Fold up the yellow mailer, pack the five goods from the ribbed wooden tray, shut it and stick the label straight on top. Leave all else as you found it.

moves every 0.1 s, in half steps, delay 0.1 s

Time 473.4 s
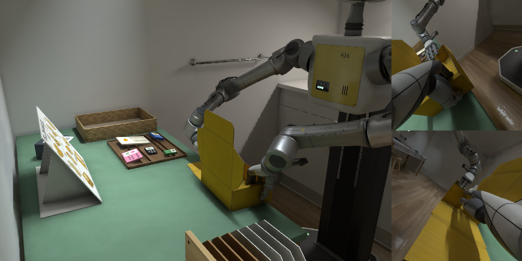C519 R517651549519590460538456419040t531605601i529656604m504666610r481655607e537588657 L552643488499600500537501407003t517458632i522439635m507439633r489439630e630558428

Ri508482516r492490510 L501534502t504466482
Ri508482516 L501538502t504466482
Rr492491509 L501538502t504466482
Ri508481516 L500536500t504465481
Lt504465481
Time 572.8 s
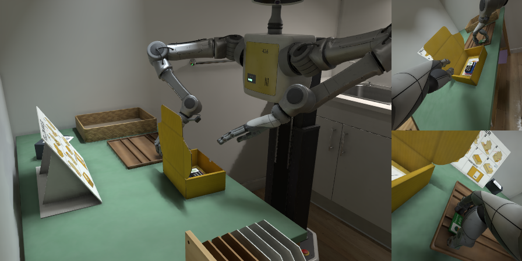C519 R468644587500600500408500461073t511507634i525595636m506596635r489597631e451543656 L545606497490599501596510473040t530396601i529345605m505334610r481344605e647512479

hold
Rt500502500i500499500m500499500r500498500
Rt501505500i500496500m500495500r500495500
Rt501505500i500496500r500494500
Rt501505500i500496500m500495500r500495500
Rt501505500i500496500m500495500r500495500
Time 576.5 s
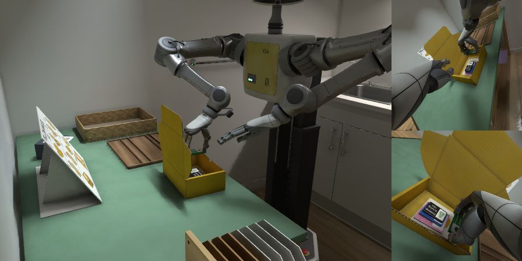C519 R498625540500600502409501458050t513517634i525583635m507583635r489583631e466535611 L545606496490599501596510473040t530396601i529345605m505334610r481344605e647512479

R480500435t500521496e521510472
R486498460t500521496e513506484
R495496487t500521496e506498493
Rt500521496
Rt500521496
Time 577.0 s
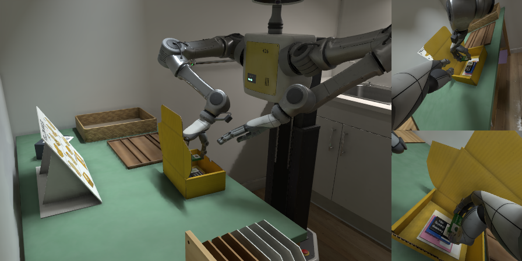C519 R495625527500600501410500457050t513517634i525583635m507583635r489583631e471536604 L545606496490599501596510473040t530396601i529345605m505334610r481344605e647512479

R500498504498500501500t500521496
Rt500521496
R506506498t500521496
R522520489t500521496
R526536485t500521496
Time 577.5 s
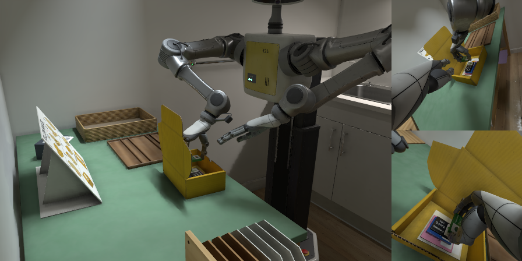C519 R496627527500600500410500457050t513517634i525583635m507583635r489583631e471537603 L545606496490599501596510473040t530396601i529345605m505334610r481344605e647512479

R514546492t500521496
R503546501t500521496
R500536504t500521496e506524498
R501522504t499521496
Rt499521496
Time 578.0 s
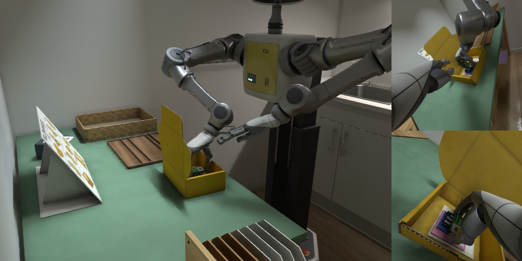C519 R499638525500600501410500457050t513517634i525583635m507583635r489583631e475546600 L545606496490599501596510473040t530396601i529345605m505334610r481344605e647512479

Rt499521496
Rt499521496
Rt499521496
R501498502t499521496
Rt499521496
Rt499521496
Rt499521496
Rt499521496
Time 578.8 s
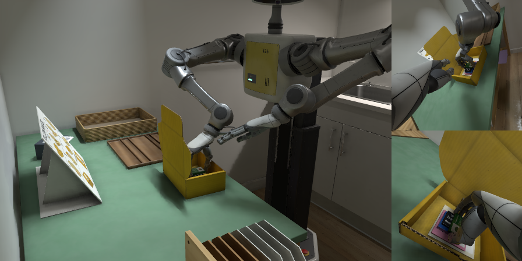C519 R499638525500600500410500457050t513517634i525583635m507583635r489583631e475546600 L545606496490599501596510473040t530396601i529345605m505334610r481344605e647512479

Rt499521496
R501498502t499521496i500490499
Rt499521496
Rt499521496
Rt499521496
Rt499521496
Rt499521496
Rt499518497i499491499m499494499r500498500
Rt499508499i500496499m500497499r500499500
Rt500499500i500501500m501500500r500500499
Rm500501500r500501500
Ri500501500m500501500
Rt500499500i500501500m500501500r500501500
Rt500498500i500502500m500502500r500502500
Rt499495500i500506500m500506500r500506500
Ri500506500m500506500r500506500
Rt500498500
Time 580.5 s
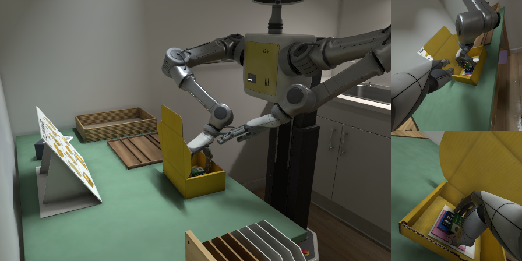C519 R499638525500600500410500457061t512512634i525589636m507589636r489589631e475546600 L545606496490599501596510473040t530396601i529345605m505334610r481344605e647512479

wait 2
R501496504
R501482504
R500460504
R500444517
R502436532e481450518
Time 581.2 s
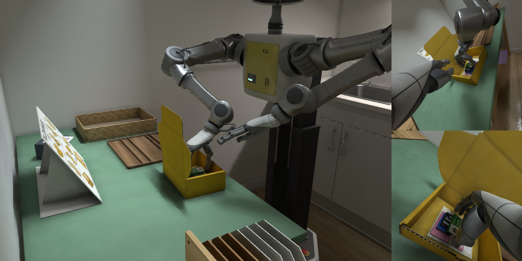C519 R499634525500600500410500457065t512511634i525591636m507591636r489591631e474544600 L545606496490599501596510473040t530396601i529345605m505334610r481344605e647512479

R502452559e472456533
R502478585500498500500e465478547
R498492598500490500500e459488560
R491492596500480500500e459484570 L500498504
R488492582499472503500e460484572
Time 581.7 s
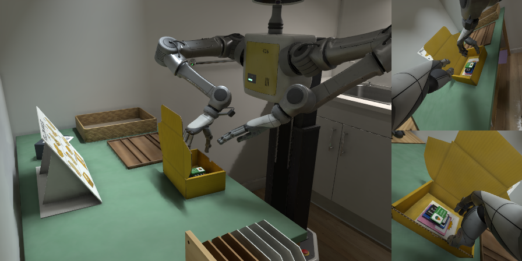C519 R499624542499600499411499454065t512511634i525591636m507591636r489591631e465535611 L545606496490599501596510473040t530396601i529345605m505334610r481344605e647512479

R487492568497468503500e468482569
R485492560497468503500
R484492556497468503500
R484494556496466501500
R485492558496466501500e477482587
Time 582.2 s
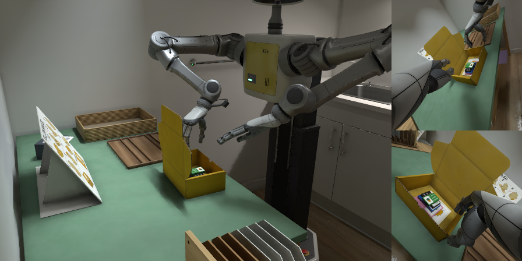C519 R494621560496600495428494431065t512511634i525591636m507591636r489591631e456530632 L545606496490599501596510473040t530396601i529345605m505334610r481344605e647512479

R483492559497468503500e482480585
R482492557497468503500e485482592
R484492556496466501500e492486598
R483492554496466501500e496484601
R481492555496468501500e502484601
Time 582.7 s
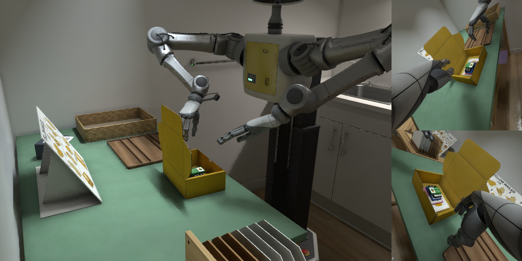C519 R490619575495599490454489412065t512511634i525591636m507591636r489591631e451526657 L545606496490599501596510473040t530396601i529345605m505334610r481344605e647512479

R483492554496468501500e507484598
R490494539496478501500e507488566
R496498517e502494527
R499500503e501498502
hold
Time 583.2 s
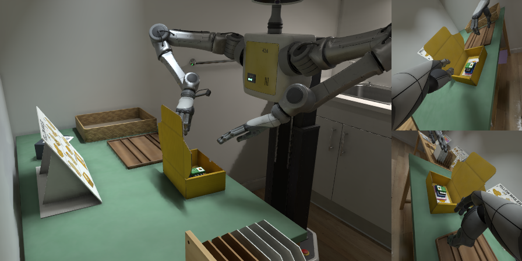C519 R486618585496599486475485404065t512511634i525591636m507591636r489591631e452523676 L545606497490599501596510473040t530396601i529345605m505334610r481344605e647512479

hold
R501490504e500492500 L501490504e497494499
R501476504e501478502 L501474504e497480497
R501462502e500464500 L501460504e497466499
R501456502e500458500 L501456504e497462499
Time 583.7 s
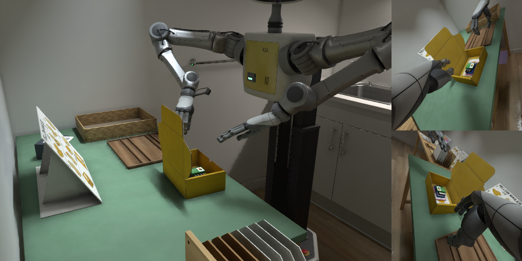C519 R486615585496599486475486404065t512511634i525591636m507591636r489591631e452520676 L545604497490599501596510473040t530396601i529345605m505334610r481344605e647509479

R501456502e500458500 L501458502e497462497
R501468502e499468498 L501468502e494470496
Re499486498 Le495486493
hold
R501498502
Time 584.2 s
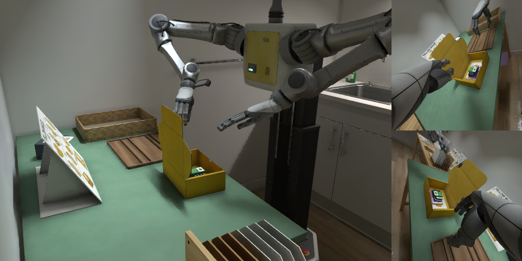C519 R486607585496599486475486404065t512511634i525591636m507591636r489591631e452512676 L545595496490599501596510473040t530396601i529345605m505334610r481344605e647500479

hold
hold
R501498504 Li500501500
L501498504t498509510i499506506m500503503
Lt491539529i498518517m501515513r502506507
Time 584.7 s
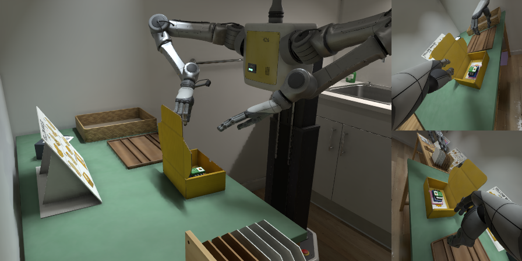C519 R486607585496599486475486404065t512511634i525591636m507591636r489591631e452512676 L545595496490599501596510473040t530396601i529345605m505334610r481344605e647500479

Lt484576535i497526522m501532521r504517515
Lt482596520i497533521m502535518r506527520
Lm501534511r505527516
Lt494541495i499514506m500521504r503519509
Lr502514505
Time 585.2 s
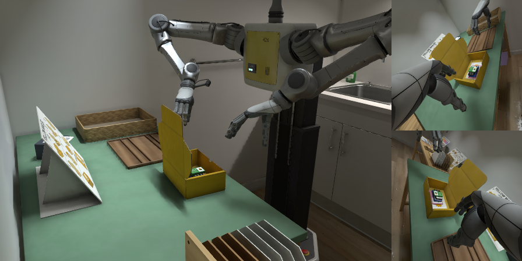C519 R486607585496599486475486404065t512511634i525591636m507591636r489591631e452512676 L545595496490599501596510473099t511494637i525383633m507377634r487371627e647500479

Lm500503500r501509502
hold
Rt500498501i500503501m500501500r500501501 Lr500502500
Rt499492501i500510501m500507500r500504501
Rt498485500i499513500m500514500r500511501
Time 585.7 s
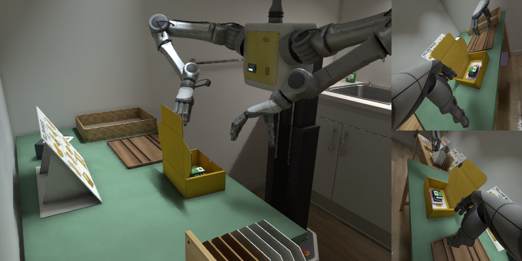C519 R486607585496599486475486404068t512509634i525594636m507592636r489592631e452512676 L545595496490599501596510473104t509510633i525388635m506387635r489387631e647500479

Rt497483499i500516499m500518500r500516500
Rt498488498m500514499r500516499
Ri500506499r500510499
Rm500502500
hold
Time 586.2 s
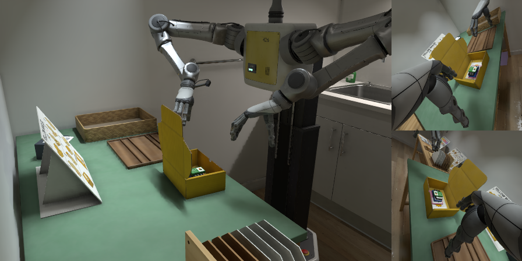C519 R486607585496599486475486404104t509490633i525613635m507613635r489613631e452512676 L545595496490599501596510473104t509510633i525388635m506387635r489387631e647500479

R499498503499500498500t500503501i500497501m500497501r500498500 L496498501502498499500t501496501i500504501m500502500r500502500
R486498497494506485500t501507501i500493501m500494500r500494500 L477492492513492499500t501493501i500508501m500506500r500506500
R471498492486512471500t502510501i500491501m500491500r500491500 L456486483526484500500t501491500i500510500m500509500r500509500
R463500493482516466500t502510500i500491500m500490500r500490500 L447482481532480500500t502490500i500510500m500510500r500510500
R463500493482516466500t502509500i500491500m500490500r500490500 L446482479532480498500t502490500i500509500m500510500r500510500
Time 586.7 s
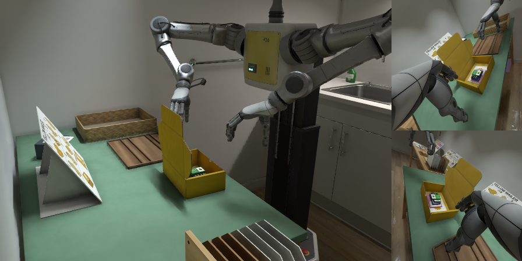C519 R483606583509598480467484407089t510499634i525604636m507605635r489605631e452514682 L538593494489598514598513482089t510501634i525398635m506395635r489395631e644502477

R465500493482516466500t502509500i500491500m500490500r500490500 L448482478532480498500t502490500i500510500m500510500r500510500
R467500492482516466500t502510500i500491500m500489500r500490500 L450482477532478498500t502490500i500510500m500510500r500510500
R467500492482516466500t502510500i500491499m500489500r500490500 L450484477532478498500t501496500i500504500m500506500r500505500
R467500492482516466500t502509500i500491500m500494500r500494500 L448484478532480500500t501496500i500504500m500505500r500505500
R467502492482518466500t500503500i500496500m500495500r500495500 L448484478532480500500t500499500i500501500m501500500r500504500
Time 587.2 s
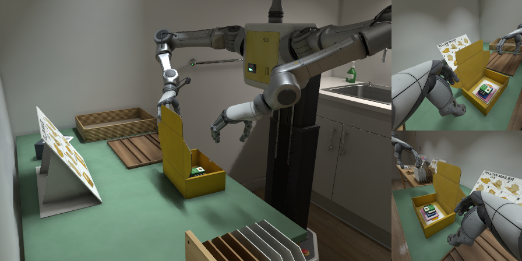C519 R474606579535586463449485416057t513514634i525588635m507587636r489588631e456529697 L523589488485590541599514506062t512488634i524411636m506409635r489408631e634506472

R467502492482518466500t500502500i500496500m500496500r500496500 L448484478532478498500t500489500i500507500m500503500
R468502491482516466500t500503499i500497499m500498499 L449484480532478498500t500499500i500501500m500501500r500501500
R468502491482516466500t501516498i499490499m500495499r500498500 L451486479532480500500t500496500i500503500m500502500r500501500
R468504491482518466500t500501500i500499500m500499500 L450486477532480500500t499503500i500498500m500502500
R470504490482518466500 L451486479532480500500
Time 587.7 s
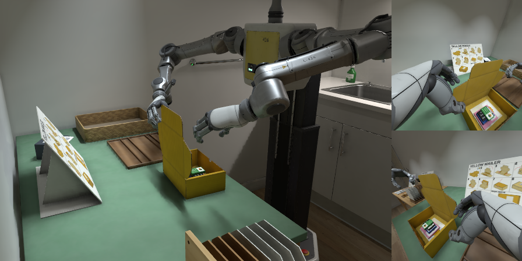C519 R465606576553564445433493426038t515526633i524579635m507581635r489584631e462549705 L508585483475573563596507529053t513483634i524415636m507412635r489412631e625513468

R472504490482516466500 L449486480530478501500
R473502492484516470500 L454488482530480499500
R483500496488510481500 L472492490519488499500
hold
R503498501
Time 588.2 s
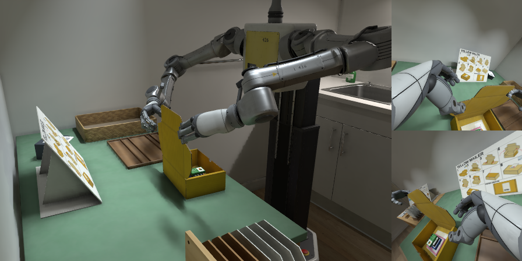C519 R459606573560542431424502435047t513519634i525582635m507582635r489583631e469564706 L496581478466557575590498543055t513485634i524414636m507413635r489413631e617520466

hold
hold
hold
L498498501
hold
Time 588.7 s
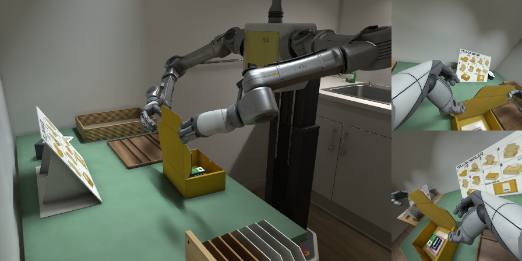C519 R459606573559542431424502435047t513519634i525582635m507582635r489583631e469565706 L496581478465557574590498543055t513485634i524414636m507413635r489413631e617520466

hold
hold
R489498494500502500500 L488502529503500501500t501497500i500504500m500503500r500503500e488514498
R476500484 L475504555505500502500t501495500i500505500m500505500r500505500e480516497
R472500479500502500500 L470502564500500500500i500505500m500505500r500505500
R471498482500504500500 L472498563493500499500t501496500i500505500m500505500r500505500
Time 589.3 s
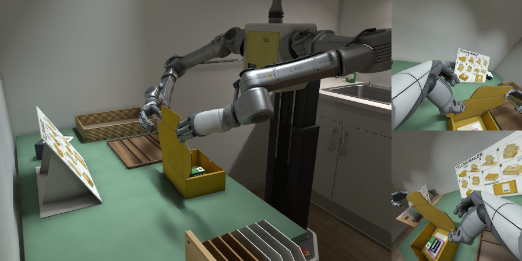C519 R456606571559542431423502436047t513519634i525582635m507582635r489583631e468565704 L494582484465555576590498543050t513482634i524417636m506416635r489416631e615522466

R475498486 L476494559490500496500t501496500i500505500m500505500r500505500
R480498487501502502500 L481492553487500494500t501496500i500506500m500505500r500505500
R480498487501504502500 L482492551488500496500t501496500i500506500m500505500r500505500
R476498484 L481494549489500494500t501496500i500506500m500505500r500505500
R472498483500504500500 L480496547489500494500t501496500i500506500m500505500r500505500
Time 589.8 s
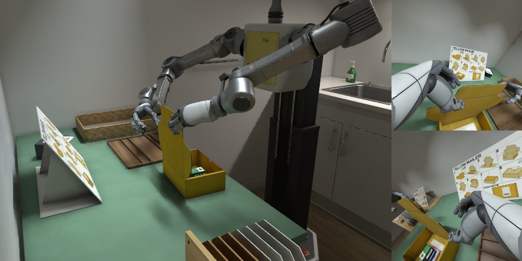C519 R449606566557542429422502438047t513519634i525582635m507582635r489583631e465565698 L486582499467563571590499543035t514476634i524426636m506424635r489424631e598501468

R473500481 L481496544490500496500t501496500i500506500m500505500r500505500
R475498480500504500500 L483500544491500495500t501496500i500506500m500505500r500505500
R475498480 L484500541492500497500t501496500i500506500m500505500r500505500
R479500480501504502500 L482500542494500496500t501496500i500506500m500505500r500505500
R487498477501504502500 L483500544494500496500t501496500i500506500m500505500r500505500
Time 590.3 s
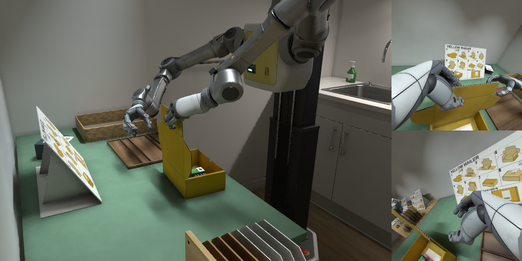C519 R441607560556542428420502440047t513519634i525582635m507582635r489583631e462565691 L481581510469569565590499544020t515470634i525435636m506432635r489432631e577482479

R497498476500504500500 L483500544495500498500t501496500i500506499m500505500r500505500
R513498478500504500500 L483500544495500498500t501496500i500506499m500505500r500505500
R522496480 L485500543495500498500t501496500m500505500r500505500
R525496481 L485498543495500498500t501496500m500505500r500505500
R524498479500504500500 L486498536t501496500m500505500r500505500
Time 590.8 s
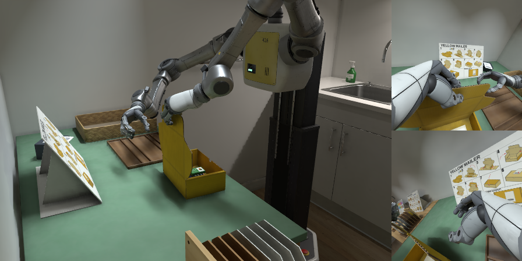C519 R441607553553542426418502442047t513519634i525582635m507582635r489583631e462567686 L475582521471573562590499544005t516463634i525444635m506441635r489440631e561474490

R524500479 L492500518497500499500t501496500
R521498483 Lt501489496i499506497m500503498r500505500
R513496490 Lt503473488i497515493m499506495r500504498
Lt505461479i495521489m499511493r500507497
Lt505462479r500508496
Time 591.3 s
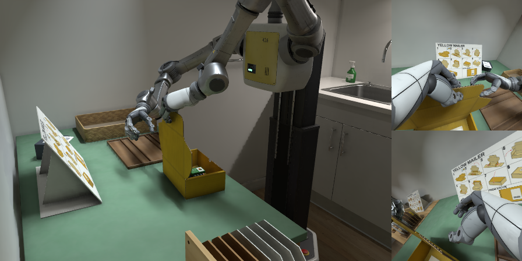C519 R446606549552542426417502444047t513519634i525582635m507582635r489583631e463569684 L473582525472574560590499544000t517460634i525446634m506445635r489445632e555472496

Lt505462479i494521489r500507497
Lt505462480
Lt504463479i495522488
Lt504462479
Lt504462479
R504498499 L504496500t504463479
Lt504463480
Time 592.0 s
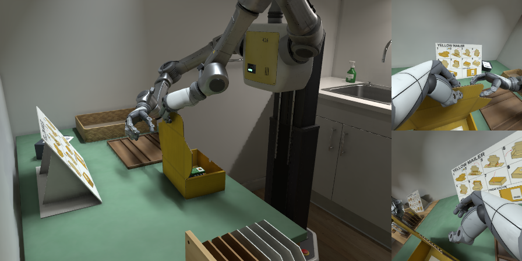C519 R446606549552542426417502444047t513519634i525582635m507582635r489583631e463569684 L473582525472574561590499544000t517458633i524446635m506445634r489445631e555472495

Lt504463480
Lt504463480r500507496
Lt504463480
L503498503t504463480
L509498505499500503500t504463480
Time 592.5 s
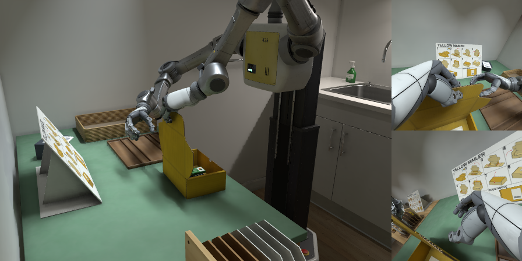C519 R446606548552542426417502444047t513519634i525582635m507582635r489583631e463570684 L473582525472574561590499544000t517459633i524446635m506445634r488446631e556472495

L516498507496500506500t504463480
L518502508495500509500t503463480m499510495
L516506508497500508500t503463480
L511510506t503463480m500510495
L506516504t503463480r501506497
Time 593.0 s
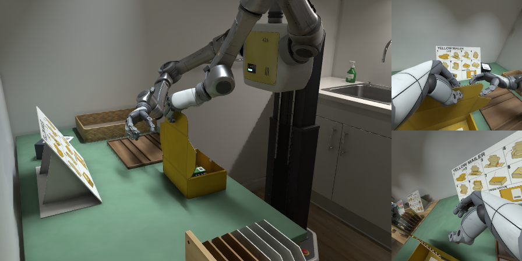C519 R446606549552542426417502444047t513519634i525582635m507582635r489583631e463569684 L476582527467574559590506544000t517459633i524446635m504446634r488446631e556472495

Lt503463480
L501516502499500498500t505462479m500510494r500504498
Lt505462479
Lt505462479
R503498501 Lt505462479
